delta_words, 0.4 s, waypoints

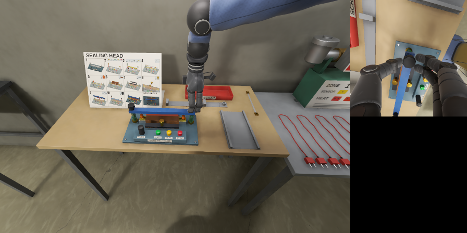R 77 448 543, -1 100 0, 11 0 -99, 28, tips 0 -25 176, 15 26 177, -15 26 178. Base. Head -4 43. Camera 574, 0 69 72, 100 0 0

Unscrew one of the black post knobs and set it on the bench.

R right 3 near 1 cw 46 close 15t500506499i500500500m500500500 B500500500
